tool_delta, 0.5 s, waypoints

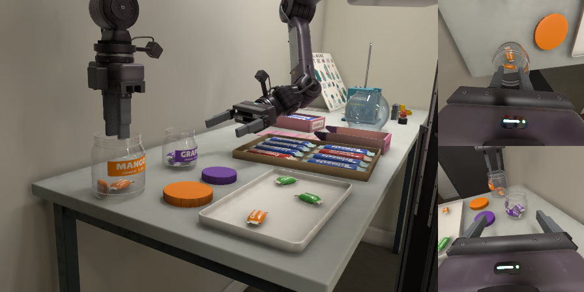R 20 180 901, -78 25 -58, -60 0 80, 110. L -178 149 673, 0 100 0, 71 0 -71, 31. Base. Camera 265, 1 24 97, 100 -3 0

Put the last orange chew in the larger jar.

R500500500500500500500 L533595474500500484500 B500500500
